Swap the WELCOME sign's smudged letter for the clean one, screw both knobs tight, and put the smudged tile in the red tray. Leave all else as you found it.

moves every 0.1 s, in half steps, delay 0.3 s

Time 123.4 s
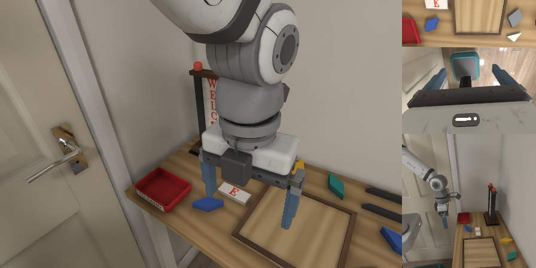C533 R511572307500600499584500446110e457457257

hold
B504500500
B513500500
B525500500
B535500500
B539500500
B538500501
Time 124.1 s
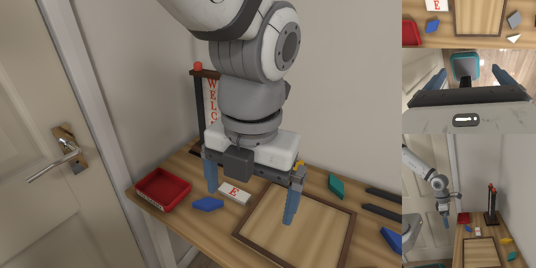C533 R513572309500600500584500445110e458457259

B532500501
B522500501
hold
hold
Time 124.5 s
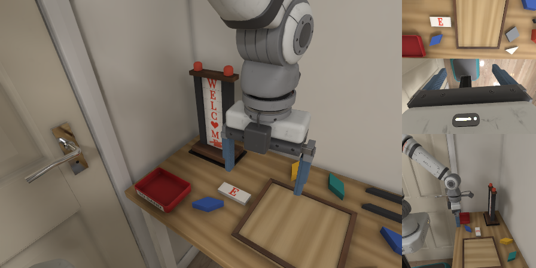C533 R521572321500600499584500445110e466457271

hold
hold
R501496513500500500460 B500500500
R496488523500502500460
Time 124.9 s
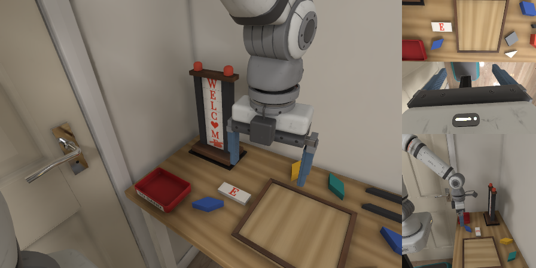C533 R523572325500600499584500445110e469457276

R496480547500504500460
R496472569500506500460
R495464588500508500460
R493458598500510500460
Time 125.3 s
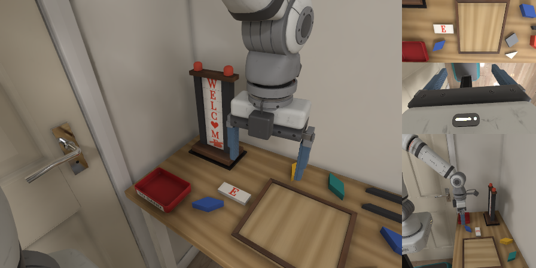C533 R523571328500600499583500445103e469457276

R490458603501510502464
R492458603501510502500
R492458603503510501500
R492456603502508499500
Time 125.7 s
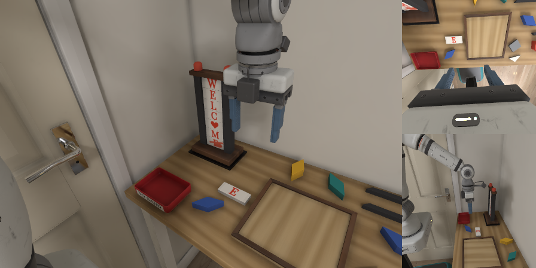C533 R522563346500600499580499440067e471458282

R492456603502508499500
R492458603500508500500
R492458603501510502500
R492458603501510502500
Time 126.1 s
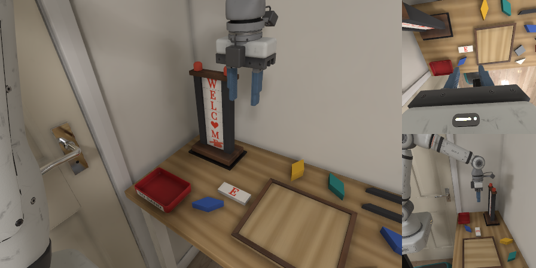C533 R520554367500600499576499435045e474461292

R492458603502510499500
R493460600502508499500
R492462592502508499500
R494466580500508500500
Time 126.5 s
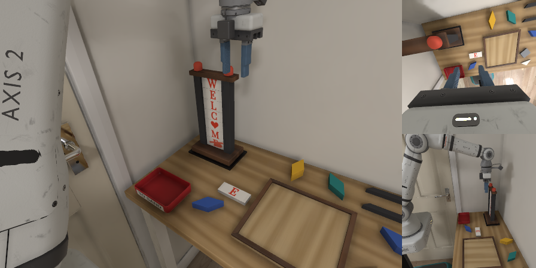C533 R518546388500600499571500430045e478467305

R496476558
R498486538503502501500
R500492515503502501500
hold
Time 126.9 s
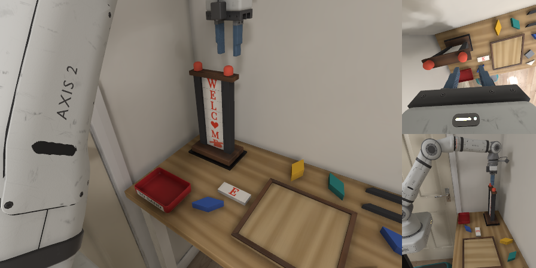C533 R517538406500600499567499426045e480476319

hold
R500500500
hold
hold
hold
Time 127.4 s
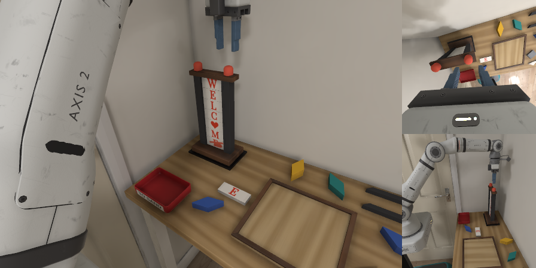C533 R516537410500600500566500425045e481480324

R501510502
R502524504
R502540506499500498500
R502552506
R502554504
R501554502
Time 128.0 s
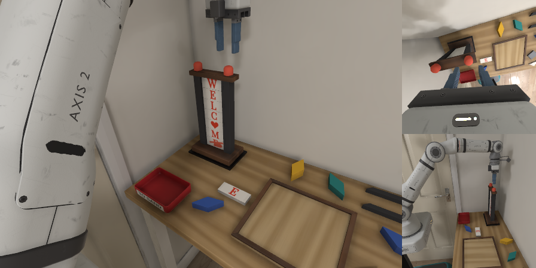C533 R517539410500600500566500425045e481480324

R500544500
R500532500
R500516500
hold
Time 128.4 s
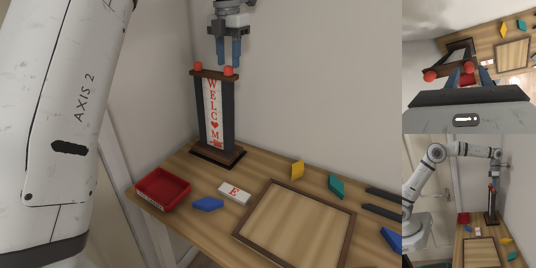C533 R517550411501600500566499425045e482481325

hold
R499498498500500500460
R500500500500500500460
R500500500500500500460
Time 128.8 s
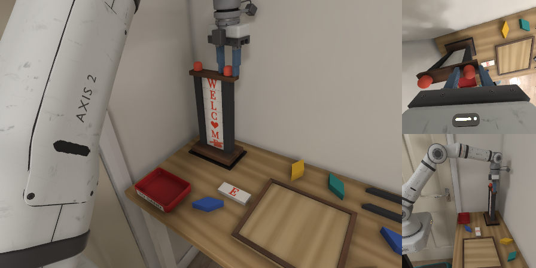C533 R517554411501600500566500425045e482482326

R500500500500500500460
R499498498500500500466
hold
hold
hold
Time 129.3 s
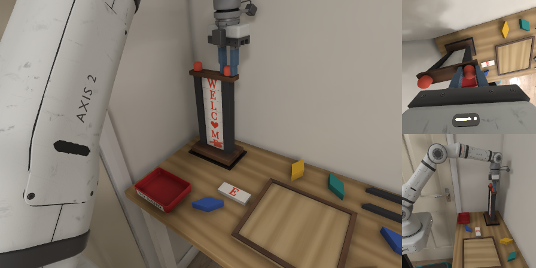C533 R517554411501600500566500425029e482482326

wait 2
R501498502500488500500
R501498502500474500500
R502498504500454500500
R500498504500436500500
R499498503500410500500
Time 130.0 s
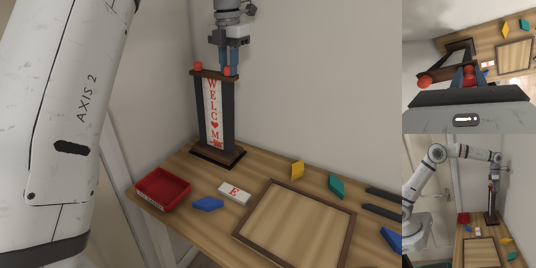C533 R517554411501600500568499427027e482482326

R499498503500390500500
R499498503500380500500
R499498503500378500500
R497498503500376500500
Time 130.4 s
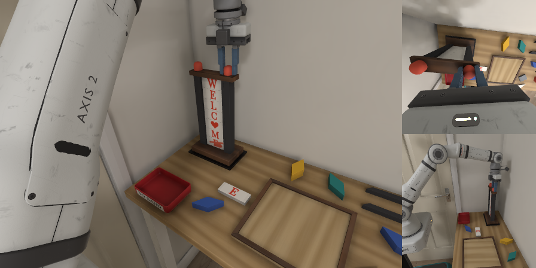C533 R517554411500600499592500462027e482482326

R496498502500376500500
R498498501502376499500
R498498501500376500500
R498498501500376500500
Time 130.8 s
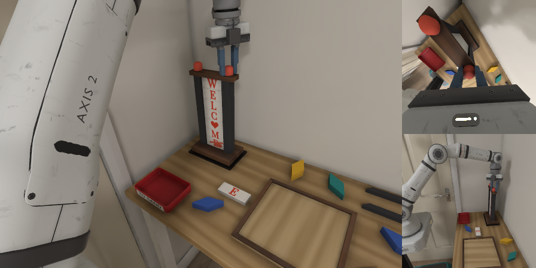C533 R517554411500600499594500533027e482482326

R498498501500376500500
R498498501500376500500
R500498500500380500500
R500498500500390500500
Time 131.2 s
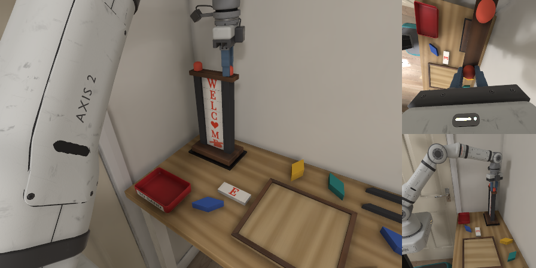C533 R516554411501600499536501593027e482482326

R500498500500404500500
R500498500500428500500
R500498500500450500510
R500498500500474500508
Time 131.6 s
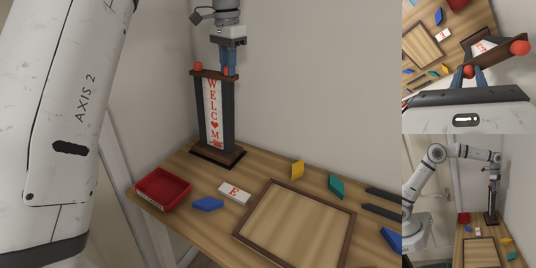C533 R516554410501600499446501584027e482482326

R500498500500490500500
hold
hold
hold
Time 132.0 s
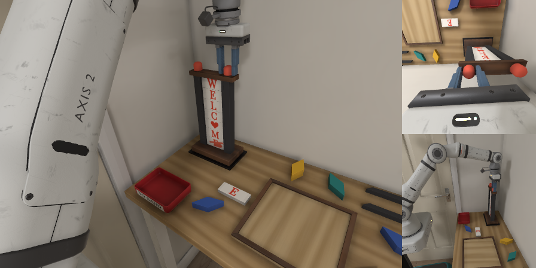C533 R517554410501600500419501559032e482481325

R500500500500550500500
R501500502500600500500
R501500502500626500500
R501500502500628500500
R500500500500630500500
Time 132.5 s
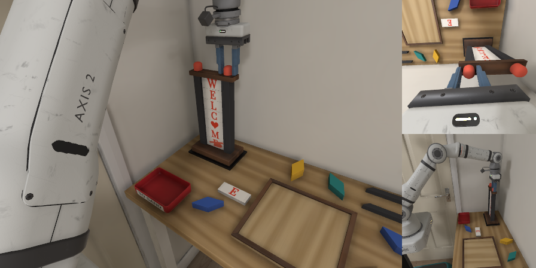C533 R517554410501600500419501559035e482481325

R500500500500630500500
R500500500500628500500
R500498500500628500500
R500498500500628500500
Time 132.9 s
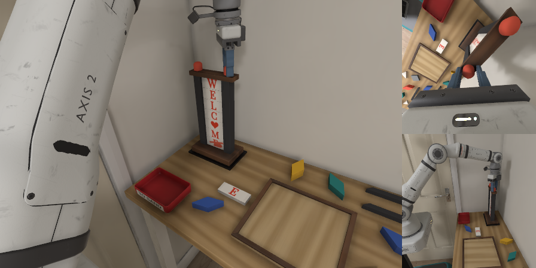C533 R517554411500600499504501600035e482482326

R500498500500628500500
R499500498500628500500
R499500498500630500500
R500500500500630500500
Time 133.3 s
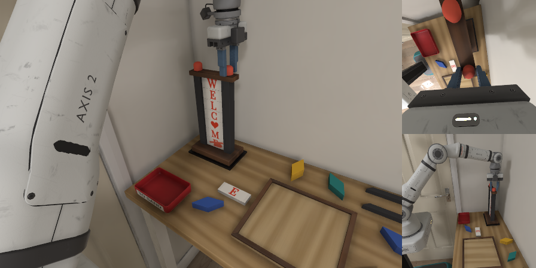C533 R517554411500600499581500559035e482482326

R500500500500628500500
R500500500500628500500
R500498500500628500500
R500498500500628500500
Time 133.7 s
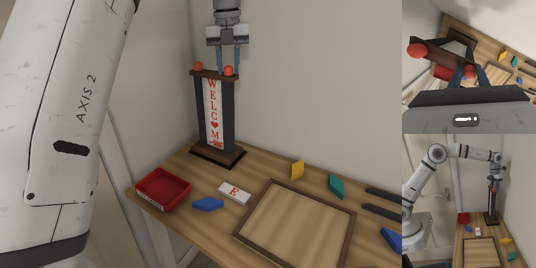C533 R517554411501600499599499484035e482482326

R500500500500628500500
R499500498500628500500
R499498498502630499500
R500498500502630499500
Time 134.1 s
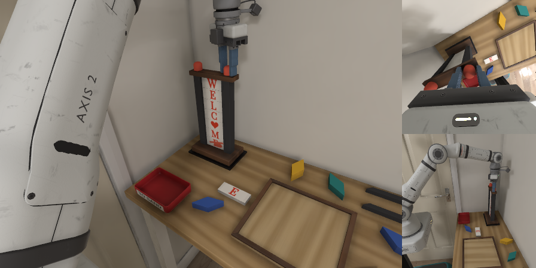C533 R517554411500600499539499408035e482482326

R500500500500628500500
R500502500500628500500
R500500500500628500500
R499498498500628500500
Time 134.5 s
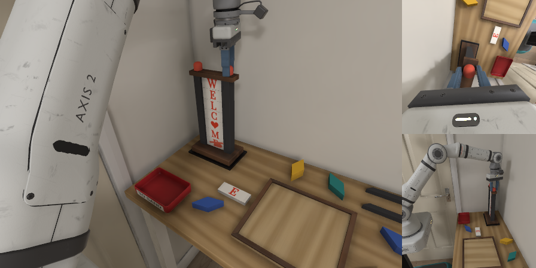C533 R517554411501600500462500407035e482482326

R500498500500620500465
R500500500500580500500
hold
hold
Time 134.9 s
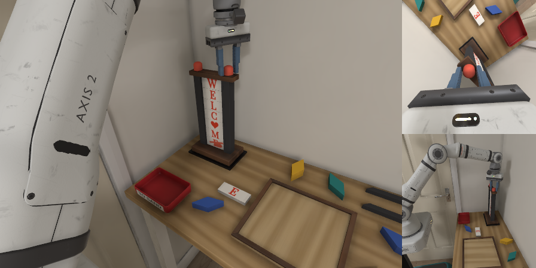C533 R517554411500600499404500472035e482482326

hold
R500500500500500500500
hold
hold
R499500498500450500500
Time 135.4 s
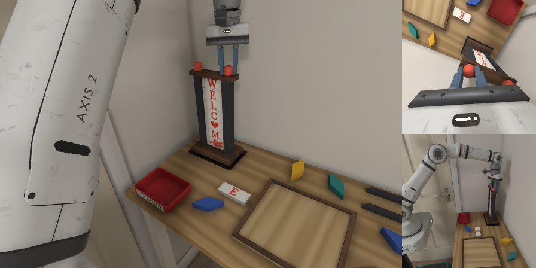C533 R517554411500600499402500518026e482482326

R499500498500400500500
R500500500500374500500
R500500500500372500500
R500500500500372500500
R502500499500372500500
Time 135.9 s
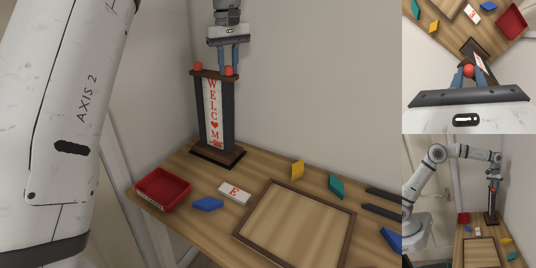C533 R517554411500600499403500474026e482482326

R502500499500372500500
R502500499500370500500
R502500499500370500500
R503500501500372500500
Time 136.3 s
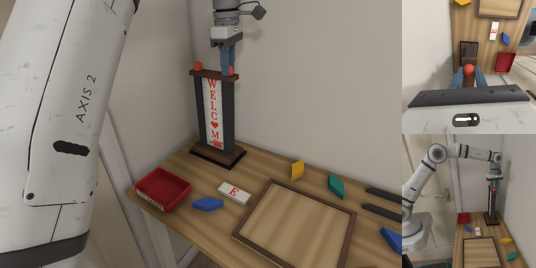C533 R517554411501600499459500409026e482482326

R503500501500372500500
R501500502500372500500
R501500502500372500500
R501500502500372500500
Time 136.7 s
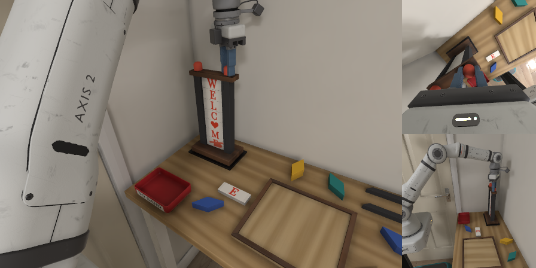C533 R517554411501600499547499411026e482482326

R501500502500370500500
R501500502500370500500
R499500503500372500500
R499500503500372500500
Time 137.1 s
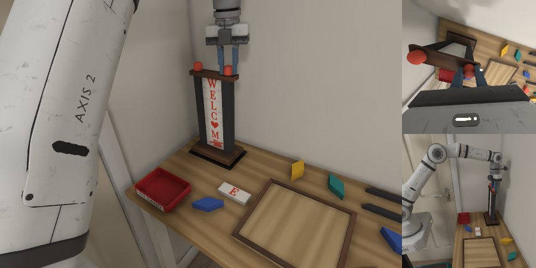C533 R517554410501600499595499470026e482482326

R499500503500372500500
R499500503500370500500
R499500503500372500500
R499500503500372500500
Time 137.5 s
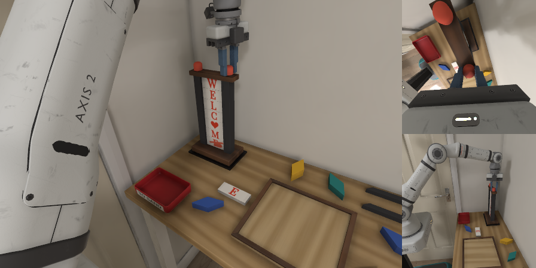C533 R517554411501600500576500565026e482482326

R498500501500372500500
R498500501500374500500
R498500501500386500500
R498500501500402500500
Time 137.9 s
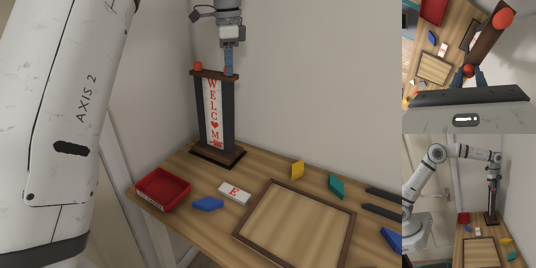C533 R517554411500600500496500600026e482482326

R498500501500428500500
R498500501500450500510
R498500501500474500509
R500500500500490500500
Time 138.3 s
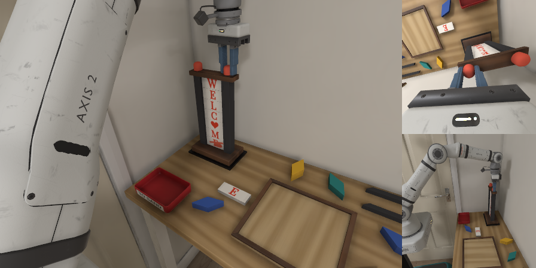C533 R517554411500600500429500570026e482482326

hold
R501498497
hold
hold
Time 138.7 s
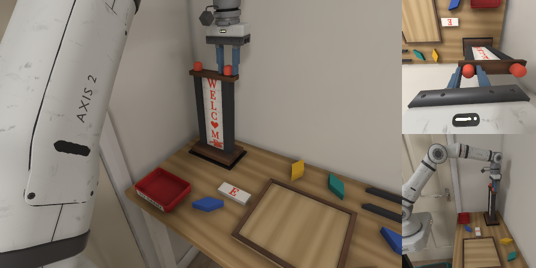C533 R517554411500600499418500557035e482482326

hold
R500500500500550500500
R497500499500600500500
R497498499500626500500
R500498500500628500500
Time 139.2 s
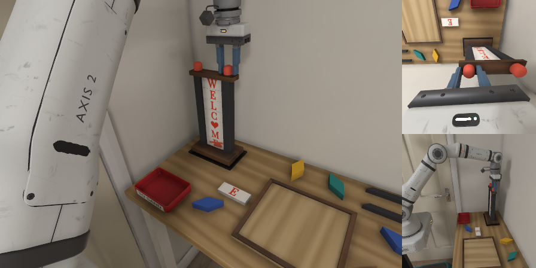C533 R517554411500600500418500557035e482482326

R500500500500628500500
R500500500500628500500
R500500500500628500500
R500500500498630501500
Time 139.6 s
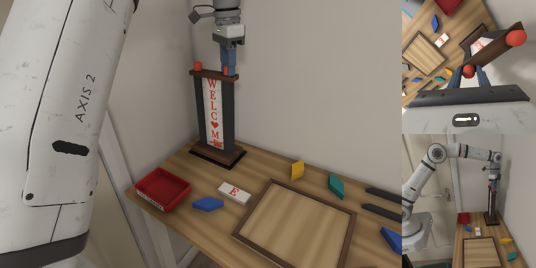C533 R517554411500600500481500598035e482482326

R500500500498630501500
R500500500500628500500
R499498498500628500500
R499498498500628500500
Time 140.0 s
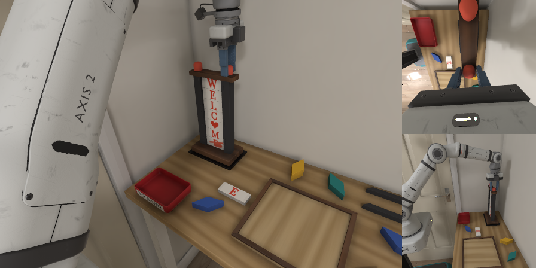C533 R517554411500600500565500576035e482482326

R500500500500628500500
R500500500500628500500
R500500500500630500500
R500498500500630500500
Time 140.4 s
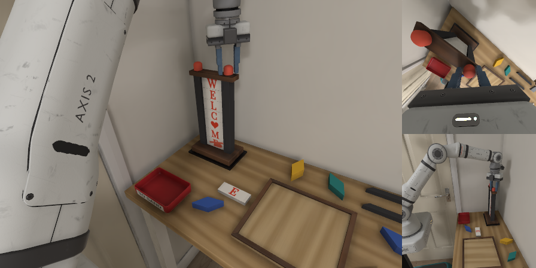C533 R517554411500600499600500496035e482482326

R500500500500628500500
R500500500500628500500
R499500498500628500500
R499498498500628500500
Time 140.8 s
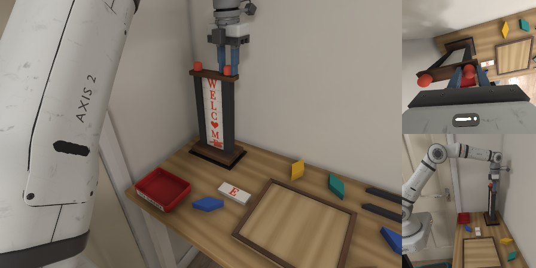C533 R517554411500600499567499426035e482482326

R500498500500628500500
R500498500500630500500
R500500500500630500500
R500500500500628500500
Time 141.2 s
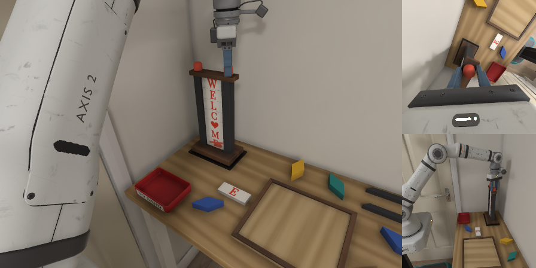C533 R517554411500600499484499401035e482482326

R500500500500628500500
R500500500500620500465
R500500500499578498500
R499498498499532498500
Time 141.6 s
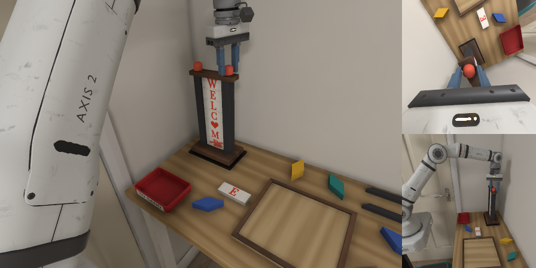C533 R517554411500600499408500461035e482482326

hold
hold
hold
hold
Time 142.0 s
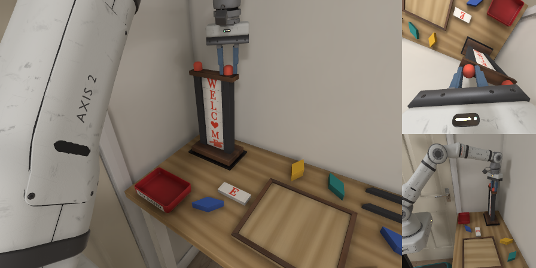C533 R517554411501600499402501518027e482482326

hold
R499498498500450500500
R499498498500400500500
R499498498500374500500
R500498500500372500500
R500498500500372500500
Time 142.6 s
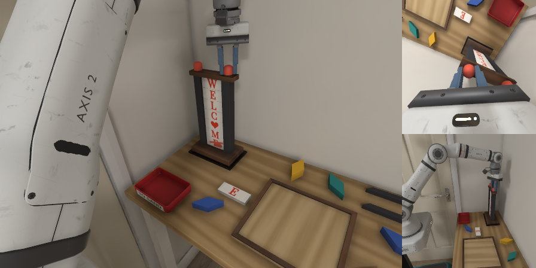C533 R517554411501600499401501516026e482482326

R500498500500372500500
R500498500500372500500
R500498500500372500500
R500498500500372500500
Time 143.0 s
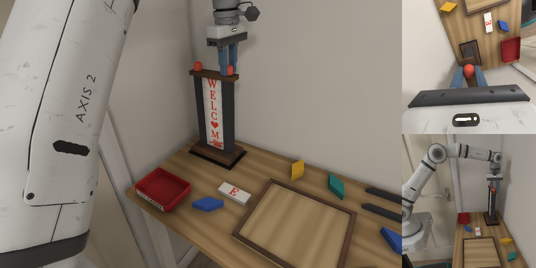C533 R517554411501600499432500427026e482482326

R500498500500370500500
R500498500500370500500
R500498500498372501500
R500498500500372500500
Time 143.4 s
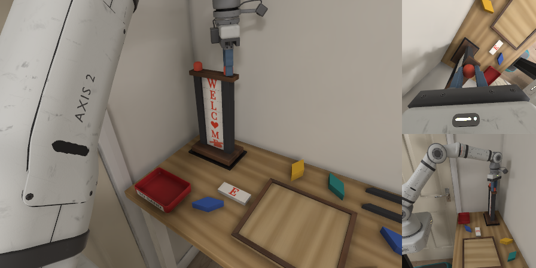C533 R517554411501600500514500401026e482481325

R500498500500372500500
R500498500500372500500
R498498501500372500500
R498498501500370500500
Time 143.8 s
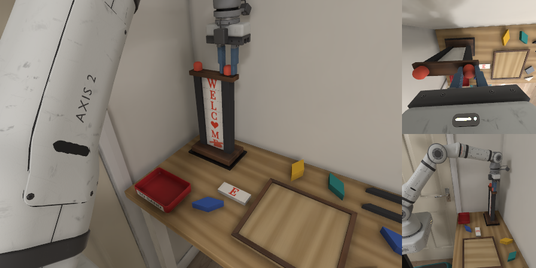C533 R517554411500600499580500441026e482482326

R498498501500370500500
R498498501500372500500
R498498501500372500500
R498498501500372500500
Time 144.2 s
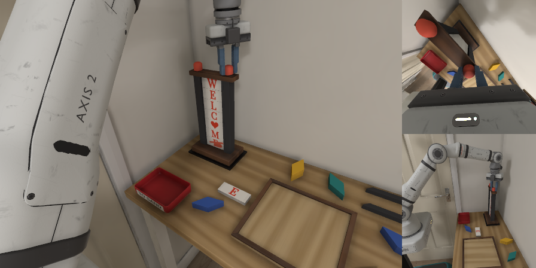C533 R517554411500600499593500537026e482482326

R498498501500370500500
R498498501500370500500
R498498501500374500500
R498498501500388500500
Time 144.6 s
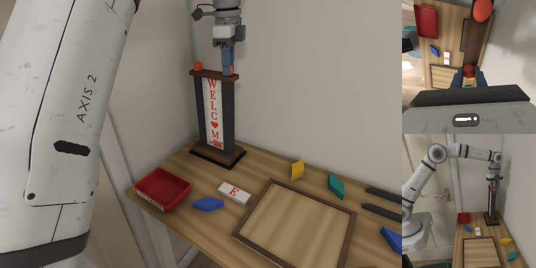C533 R517554411500600499529501596026e482482326

R498500501500404500500
R498500501500428500500
R498500501500450500510
R498500501501472502509
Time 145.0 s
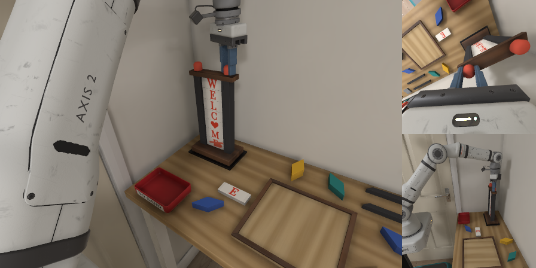C533 R517554411501600499446501584026e482482326

hold
hold
hold
hold
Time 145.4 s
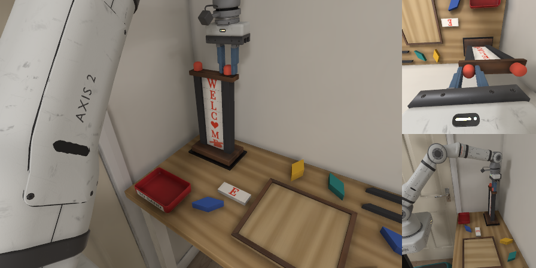C533 R517554411500600499418501558033e482482326

R502498499499550498500
R502498499500600500500
R502500499500628500500
R502500499500628500500
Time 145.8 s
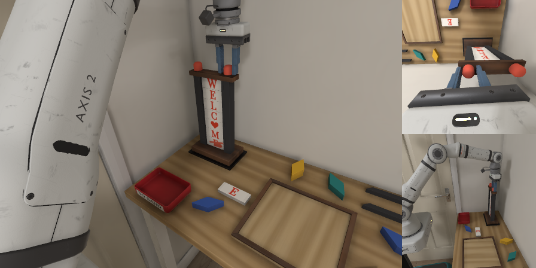C533 R517554411500600500419500559035e482482326

R500500500500628500500
R498498501500628500500
R499498498500630500500
R499500498500630500500
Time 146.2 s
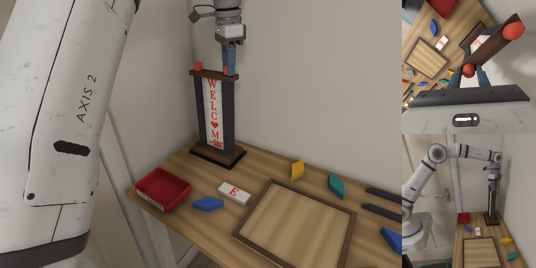C533 R517554411500600499492501600035e482482326

R500500500500628500500
R500500500500628500500
R500500500500628500500
R500500500501628502500
